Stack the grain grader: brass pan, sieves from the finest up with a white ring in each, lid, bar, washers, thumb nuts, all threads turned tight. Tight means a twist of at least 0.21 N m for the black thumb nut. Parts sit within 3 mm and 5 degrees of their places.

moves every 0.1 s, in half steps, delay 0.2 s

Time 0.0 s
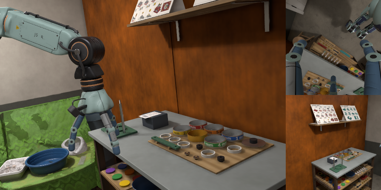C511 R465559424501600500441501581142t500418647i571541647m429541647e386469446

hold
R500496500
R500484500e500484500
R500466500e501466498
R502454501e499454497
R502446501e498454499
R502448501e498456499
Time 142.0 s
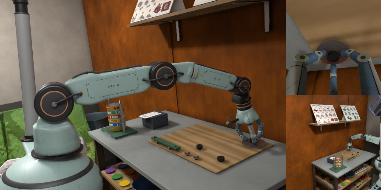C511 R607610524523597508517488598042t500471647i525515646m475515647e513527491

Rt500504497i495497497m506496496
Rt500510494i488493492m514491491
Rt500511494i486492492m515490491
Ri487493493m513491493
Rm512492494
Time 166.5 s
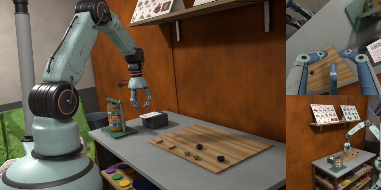C511 R488573574498600497554504584035t500474646i522513646m478512646e456462513

R562534418502478501500
R561534415500478500500
R561534415501478498500
R559534419501478498500
R560534417500478500500
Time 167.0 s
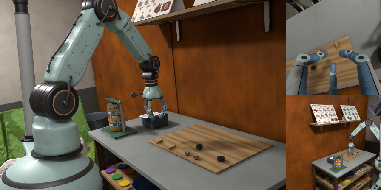C511 R506583551499600498535502594035t500474646i522513646m478513646e465461504

R563534416501478498500
R562534418501478498500
R559534419501478498500
R558536420501478498500
R553542431501480498500
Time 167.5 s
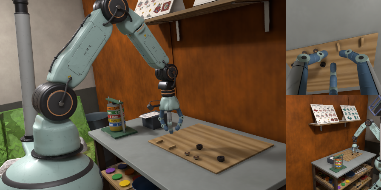C511 R523593529500600500515500599035t500474646i522513646m478513646e476464497

R543548444501484498500
R523546467
R507540488498498499500
R501522498
hold
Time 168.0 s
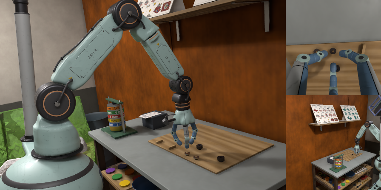C511 R534604514500600501501499600035t500474646i522513646m478513646e487471491

hold
hold
R499518502
R499534502
R500536500
R501528498
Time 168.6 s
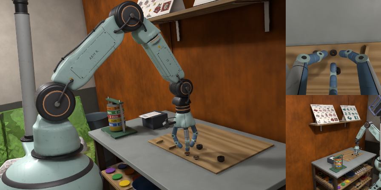C511 R534607514501600500501500600035t500474646i522513646m478513646e489474493

R500516500
R500506500
hold
Rt500505500i495497500m505497500
Rt500511500i490494500m510494500
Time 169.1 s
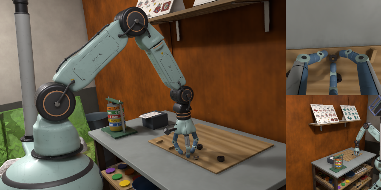C511 R534614514501600500501500600035t500474646i522513646m478513646e492478494

Rt500511500i490494500m510494500
Rt500502500i498499499m502499499
Rt500503498i495497497m506497497
Rt500506496i491495494m510495494
Rt500508496i490494495m511494494
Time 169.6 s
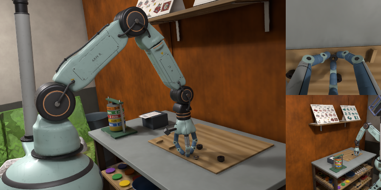C511 R534613514501600500501500600021t500482647i516509647m484509647e492478494

hold
hold
R499480502
R493462508
R480458528
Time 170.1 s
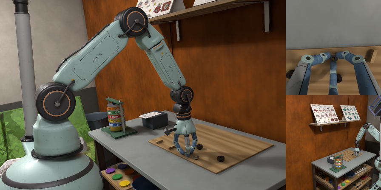C511 R534613514501600500501500600018t500483646i515508646m485508646e492478494

R464462548
R451460567502500501500
R444458574i490495495m509496496
R443456578503500499500
R443456578
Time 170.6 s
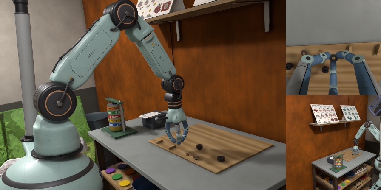C511 R525602526501600501501499600018t500483646i516508646m485508645e483470496

R443456578502498501500
R443456578
R443458578
R442456580502500501500
R442456580
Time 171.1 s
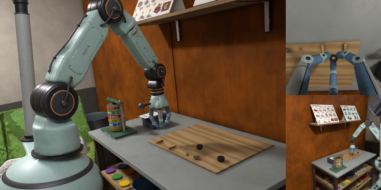C511 R509590547501600502501498600018t500483646i515508646m485508645e470463502

R443456578503500502500
R442456580
R443458578
R442458580
R443458578503500499500
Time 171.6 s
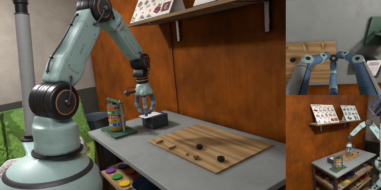C511 R492578568501600504501496600018t500483646i515508646m485508645e460460507

R443458578
R442456580
R443458578502498501500
R441458581
R442464580503500502500
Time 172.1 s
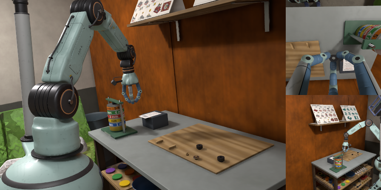C511 R476566590501600505501495600018t500483646i515508646m485508645e451461514

R440468583
R439474585503500499500
R439482585503500499500
R436488586504500500500
R436494586
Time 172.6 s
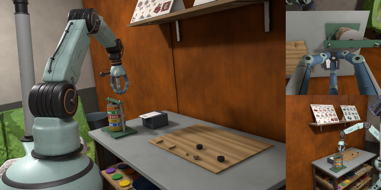C511 R459557612501600506500494600018t500483646i515508646m485508645e444468525

R436498586504500500500
R438504587
R447514574
R460526555i490494495m508496497
R479532529
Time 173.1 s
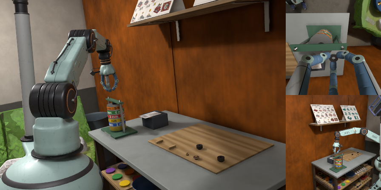C511 R442556634501600508500492600018t500483646i515508646m485508645e436487541

R494534510500498500500
R499520502
hold
R500500500
hold
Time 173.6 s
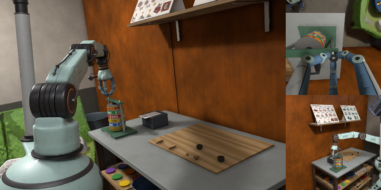C511 R437563640501600508499492600018t500483646i515508646m485508646e432502548

hold
R502506501
R503512499
R501514498497500501500
R500510500
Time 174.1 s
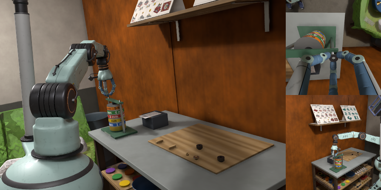C511 R438564640501600508499492600018t500483646i515508646m485508646e432501548

R500510500
R500508500
R500506500
hold
hold
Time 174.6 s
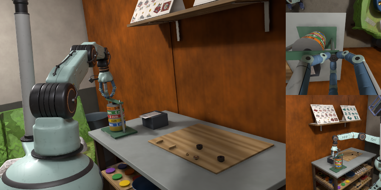C511 R438567640500600507499493600018t500483646i515508646m485508646e433503549

Rt500505498i492496496m507497497
Rt500502499i497499499m502499499
Rt500499500i501500500m499501500
Rt500497500i503501500m497502500
Rt500494500i504502500m496502500
Rt500493501i505503500m494503500
Rt500492501m496502500
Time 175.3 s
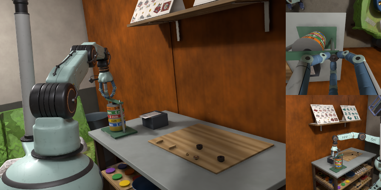C511 R438567640500600507499493600022t500482645i517509646m484509646e433503549

Rt500493501
R500498500t500494501m499501500
R501482498t500495501
R503464495503500499500t500498501
R517458478t500502500
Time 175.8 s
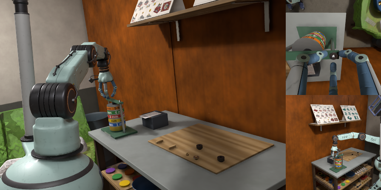C511 R438567640500600507499493600035t500473646i522512646m479512646e433503549

R532464456t500504500
R548478435
R558492420497502501500
R562500413
R563504412497500501500
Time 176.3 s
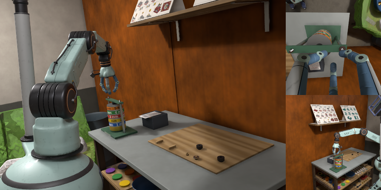C511 R444558631501600508499492600035t500474647i522512646m478512646e437485540

R565506413496500500500
R564512414496500500500
R562518413
R561520415
R561524415497500501500
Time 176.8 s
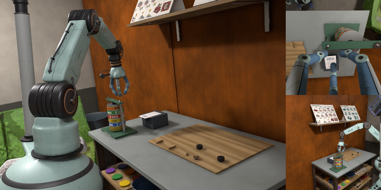C511 R462560608500600507500493600034t500475647i522512646m478512646e445468524

R560528417
R559530419
R559530419497500498500
R559530419
R560530417
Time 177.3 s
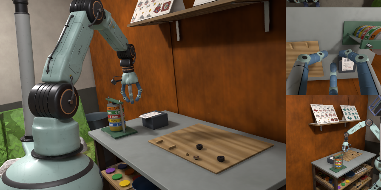C511 R477566587500600506500494600034t500475647i522512646m478512646e452460512

R559530419
R559532419497502501500
R559530419
R559530419
R559530419498500499500
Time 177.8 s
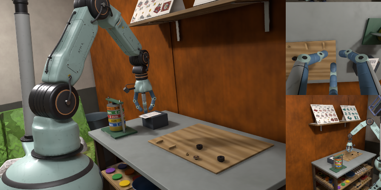C511 R496575563500600504500496600034t500475647i522512646m478512646e459458504

R560532417
R559532419
R560530421497500498500t500499500i500501500m499500500
R560532417
R560532417
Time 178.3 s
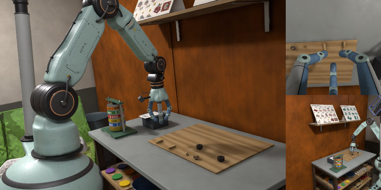C511 R512584541500600503501497600034t500475647i522512646m478512646e468459497

R559530419
R558530420498500499500
R559530419
R557532422497500501500
R552540433
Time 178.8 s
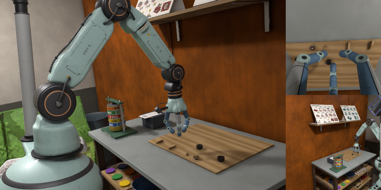C511 R528591521501600502501498600036t500474647i522513646m478513646e479464491

R539546446
R522544469
R508536491
R500522500
hold
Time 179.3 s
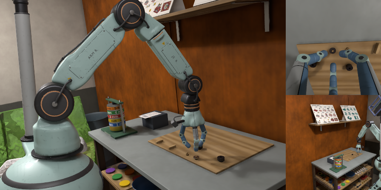C511 R541602503500600501500499600036t500474647i522513646m478512646e491472485

hold
hold
R500518500498502499500
R500534500
R502536501
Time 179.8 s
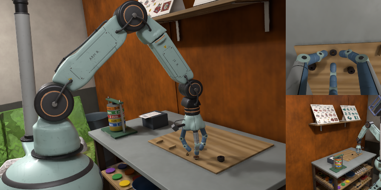C511 R541606503500600501501499600036t500474647i522513646m478512646e492474486

R500528500
R500516500
hold
hold
Rt500506500i495497500m505498500
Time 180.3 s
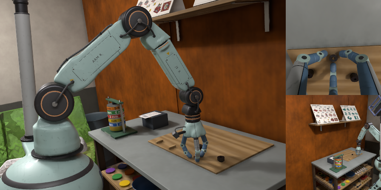C511 R541613503501600500501500600036t500474647i522513646m478513646e496479487

Rt500512500i490494500m510495500
Rt500512500m510495500
Rt500502499i498499499m502499499
Rt500503498i495497497m505497497
Rt500506496i490494494m509495494
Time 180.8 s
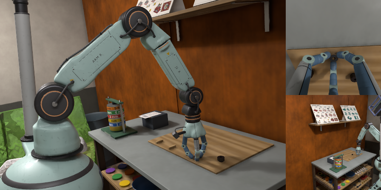C511 R542613503501600500501500600020t500483647i516509647m484509647e496479487

Rt500508496i489494495m510494495
Ri490494495
hold
Rm509496496
hold
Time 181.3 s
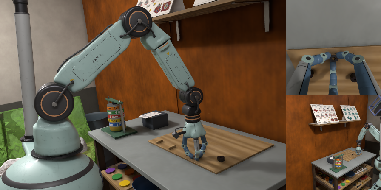C511 R541613503501600500501500600018t500484646i515509646m485508645e496479487

R500496500
R499482502
R494466506
R479462525
R463464546
R451464562
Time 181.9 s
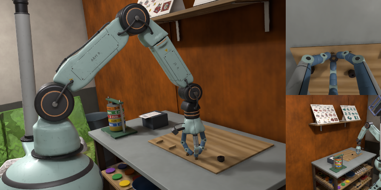C511 R540609504501600500501500600018t500484645i515509646m485508645e494476487

R443462573
R438460578
R440460579
R439460576
R439460576
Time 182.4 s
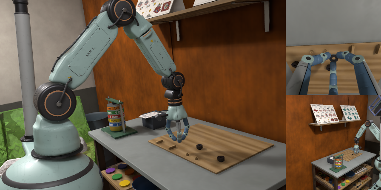C511 R526598522501600500501500600018t500484645i515509646m485508645e482467494

R441462577
R441462577502498501500
R440460579
R440460579i490493494m509497496
R438460578
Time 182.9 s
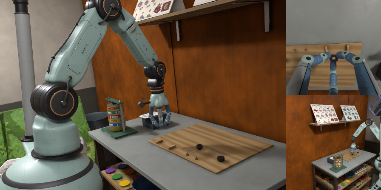C511 R509588543501600500501500600018t500484645i515509646m485508645e469461500

R439462576
R441462577
R441462577
R440460579
R438462578
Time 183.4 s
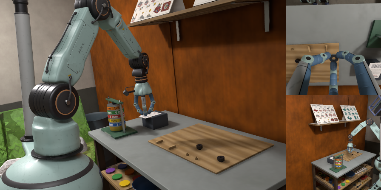C511 R492577564501600501501499600018t500484646i516508646m485509645e459459505

R439462576
R440462579
R440460579
R439462576499498502500
R442462575
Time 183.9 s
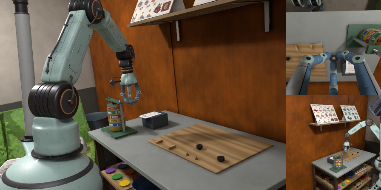C511 R475566585501600501501499600018t500484646i516508646m485509645e451460512

R444466572i489495495m508496497
R453484559
R467504543
R483522522
R496530507
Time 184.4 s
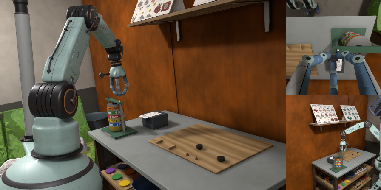C511 R460559602500600500500500600018t500484645i515509646m485509646e444466522

R500522500
R500508500
hold
hold
R501506498
R501512498t500506498i490493495m510496496
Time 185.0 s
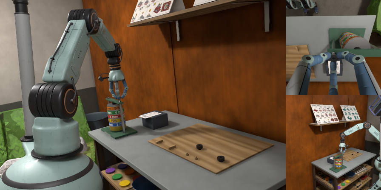C511 R458563604500600500500500600018t500484645i515509646m485509646e444469525

R501514498
R500514500
R500512500
R500510500
hold
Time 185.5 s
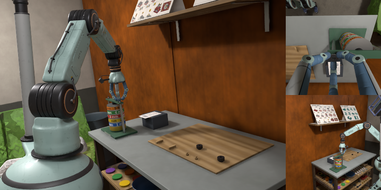C511 R459566604500600500500500600018t500483646i516508646m486509646e444469526

R500504500
hold
hold
Rt500503499i494497498m504498498
Rt500499500i499500500m501500500
Rt500498500i502501500m498501500
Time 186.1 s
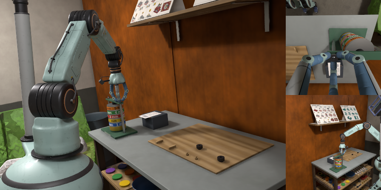C511 R459567604500600500500500600018t500484646i516508646m486509646e444470526

Rt500496500i504502500m497502500
Rt500493500i506504500m495503500
Rt500492501i507504501m495503500
Rt500492501i507505501
Rt500497500i506504501m498501500
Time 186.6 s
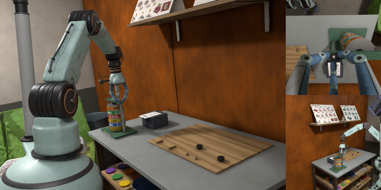C511 R459567604500600500500500600027t500479646i519510645m481511646e444470526

R500490500t500501500i506504502
R501470498t500502500
R510464490501494498500t500501500i499500501
R528474474501486498500i497498500
R550494457500480500500i496498499
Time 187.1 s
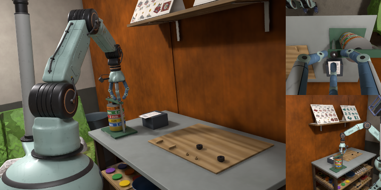C511 R459563604500600500499500600037t500475646i526515647m479513646e444469525

R569516442498472499500
R579530432499466497500m499500500
R579534429499464497500
R579534429499464497500
R578532431499466497500
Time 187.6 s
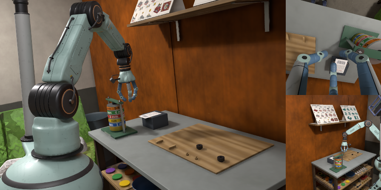C511 R475566590502600501475500597035t500475646i522513646m478513646e449463517

R578534431497466496500t500499500
R580536430497464496500
R580534430497464496500
R579532429497464496500
R579534429497464496500i501500500
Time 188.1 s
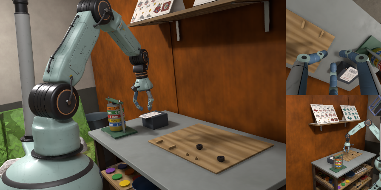C511 R497575571504600501445502583035t500474646i522513646m478513646e459462511

R580534430497466496500
R578534431497466496500
R580534430497464496500
R579534429497464496500
R579534429497464496500
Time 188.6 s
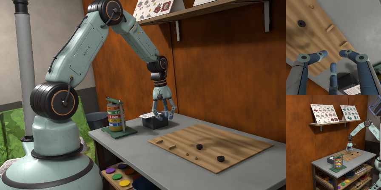C511 R519584553506600501421505561036t500474646i523513646m478513646e470464505

R579534432497464496500t500499500m499501500
R579534432497466496500
R573538435497468496500
R561544445497472496500
R543548460497480498500
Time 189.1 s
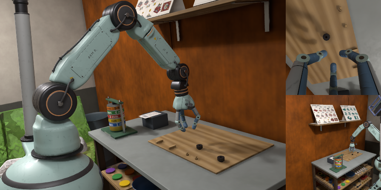C511 R541594534509600501405508532037t500473646i523513646m477513647e482471499

R520544484
R505532496
R499516502
R499504502501500498500
R500498500
